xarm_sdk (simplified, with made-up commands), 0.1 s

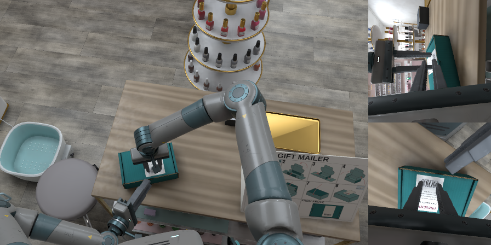R 519 0 84, 0 0 -100, -1 100 0, 36. L 449 36 103, 75 -61 -27, -34 0 -94, 14. Base. Camera 34 -37 1339, 46 -8 -88, -20 -98 -1
right.set_servo_cartesian([518.6, -0.3, 84.2, -179.8, 0.2, -179.4])
right.set_gripper_position(241)
left.set_servo_cartesian([448.7, 36.4, 103.2, -105.9, -12.2, -125.7])
left.set_gripper_position(95)
base.move(0.0, 0.0, 0.0)

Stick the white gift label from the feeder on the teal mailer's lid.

right.set_servo_cartesian([513.6, -0.6, 70.4, -179.8, -0.1, -179.5])
left.set_servo_cartesian([448.9, 36.4, 102.8, -105.9, -12.2, -125.7])
base.move(0.0, 0.1, 0.0)
